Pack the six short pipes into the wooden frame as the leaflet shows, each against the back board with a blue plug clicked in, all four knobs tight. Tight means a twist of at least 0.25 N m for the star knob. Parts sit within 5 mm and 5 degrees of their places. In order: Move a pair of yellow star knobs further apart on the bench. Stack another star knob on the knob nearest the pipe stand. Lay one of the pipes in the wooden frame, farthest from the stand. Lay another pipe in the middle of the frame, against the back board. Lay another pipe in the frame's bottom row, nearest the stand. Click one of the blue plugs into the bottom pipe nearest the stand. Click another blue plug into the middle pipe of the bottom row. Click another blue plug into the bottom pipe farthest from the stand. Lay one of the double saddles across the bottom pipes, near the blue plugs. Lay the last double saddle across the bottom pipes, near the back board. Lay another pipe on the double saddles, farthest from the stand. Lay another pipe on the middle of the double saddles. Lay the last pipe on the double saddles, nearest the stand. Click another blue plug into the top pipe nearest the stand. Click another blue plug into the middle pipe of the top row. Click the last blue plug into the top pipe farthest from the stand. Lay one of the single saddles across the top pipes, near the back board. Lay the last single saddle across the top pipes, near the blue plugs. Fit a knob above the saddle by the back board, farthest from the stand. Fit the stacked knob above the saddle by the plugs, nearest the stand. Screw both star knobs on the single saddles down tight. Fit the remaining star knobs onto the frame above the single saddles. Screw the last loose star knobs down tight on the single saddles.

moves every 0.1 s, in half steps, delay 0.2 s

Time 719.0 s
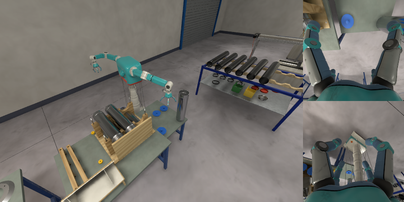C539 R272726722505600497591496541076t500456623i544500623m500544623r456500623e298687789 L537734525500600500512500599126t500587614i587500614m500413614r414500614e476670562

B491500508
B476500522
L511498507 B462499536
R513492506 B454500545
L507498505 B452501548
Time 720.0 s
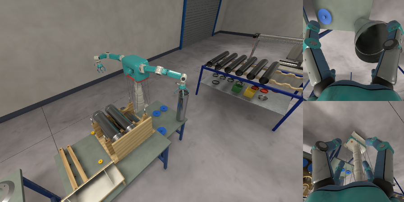C539 R292725716506600498583497555076t500456623i544500623m500544623r456500623e306687785 L586734566499600500496500600126t500587614i587500614m500413614r414500614e520670593

B464500485
B455500479
L509500509 B451499477
R500500500 B453499474
B460499474
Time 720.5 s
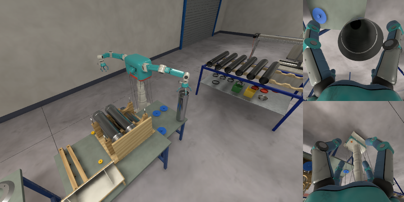C539 R309725735505600498585497552076t500456623i544500623m500544623r456500623e325687804 L597734574499600500499500600126t500587614i587500614m500413614r414500614e531670602

B473500482
R500498496
hold
hold
hold
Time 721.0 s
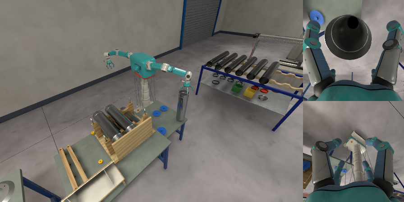C539 R319725750505600497588497548076t500456623i544500623m500544623r456500623e338687818 L598734574499600500504500600126t500587614i587500614m500413614r414500614e534670605

hold
hold
hold
hold
hold
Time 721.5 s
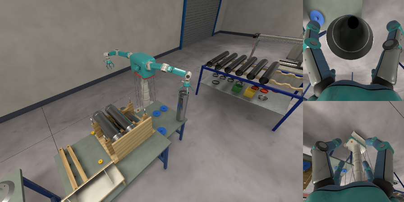C539 R318726749506600497588496548076t500456623i544500623m500544623r456500623e339687818 L597734573500600500504500600126t500587614i587500614m500413614r414500614e533670605

hold
L489520507 B500500500
L475542511500502500500
L481550506
L492546503
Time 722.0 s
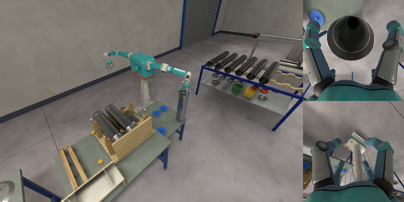C539 R318726749506600497588496548076t500456623i544500623m500544623r456500623e339687818 L596737574500600500505500600126t500587614i587500614m500413614r414500614e530670603

L500528502
hold
hold
L500496500
Lt500495503i496500503m500504503r503500502
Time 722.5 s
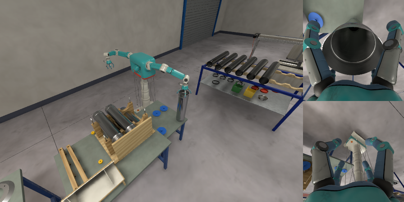C539 R318726749506600497588496548076t500456623i544500623m500544623r456500623e339687818 L594745575500600500505500600126t500587614i587500614m500413614r414500614e531670603

Lt500487508i488500508m500512508r511500507
Li488500508m500512508
Lt500489506i487500507m500513507r511500507
Lt500492502i487500503m500514503r510500504
Lt500493501i487500502r511500503
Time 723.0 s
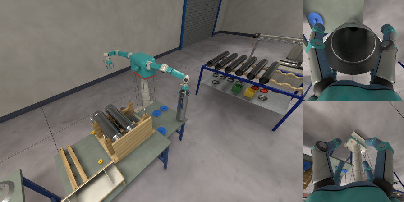C539 R318726749506600497588496548076t500456623i544500623m500544623r456500623e339687818 L594745575500600500505500600126t500574622i576500622m500424622r423500621e531670604

Lt500495500i499500501m500498500r505500501
Lt500502499i492500503m500509503r510500503
Lt500491503i472500505m500530506r527500506
Lt500479505i452500502m500550502r544500504
Lt500474505i451500500m500549500r547500502
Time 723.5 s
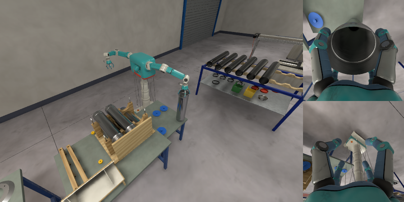C539 R318726749506600497588496548076t500456623i544500623m500544623r456500623e339687818 L594745574500600500505500600125t500570623i568500623m500431623r431500623e531670604

Lr547500501
Lt500475504
hold
Lm501547500
hold
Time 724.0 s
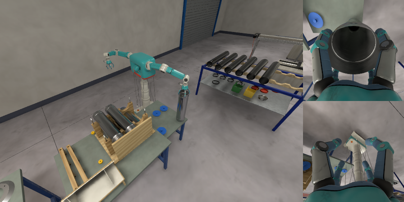C539 R318726749506600497588496548076t500456623i544500623m500544623r456500623e339687818 L594745575500600500505500600122t500568624i567500624m500433624r432500624e531670603

hold
hold
L500476502
L500452504
L496432513i452501500m501547500r546501501
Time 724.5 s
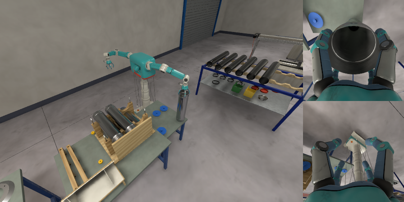C539 R318726749506600497588496548076t500456623i544500623m500544623r456500623e339687818 L594744575500600500505500600122t500568624i567500624m500433624r432500624e530670603

L487420528502500500500i452501500m501547500r546501501
L474428552504498501500i452500499m500548499r548500500
L465444573502496502500
L458456584502494500500
L454460584
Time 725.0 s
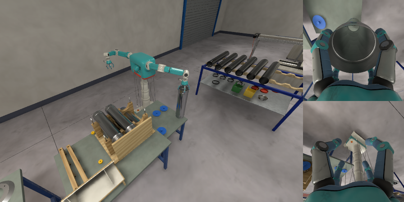C539 R318725749505600498588496548076t500456623i544500623m500544623r456500623e339687818 L589727585499600501504499600121t500569624i567500624m500434624r432500624e518666598

L452466585500496500500
L452470583500494500500
L457474574500496500500
L465478559500498500500
L480486533
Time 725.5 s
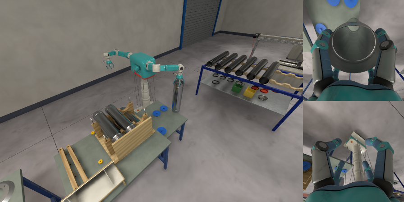C539 R318726749506600498588496548076t500456623i544500623m500544623r456500623e339687818 L577720605500600500500500600121t500569624i567500624m500434624r432500624e505663594

hold
L500494502
hold
B501500500
B510500502
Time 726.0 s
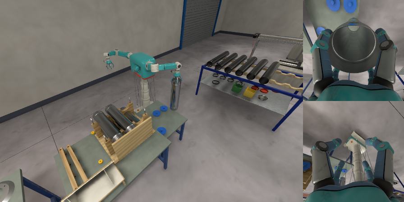C539 R318726749506600498588496548076t500456623i544500623m500544623r456500623e339687818 L573719611500600500499500600121t500569624i567500624m500434624r432500624e503663594

B524500506
B536500510
B541500511
B537500512
B526500509
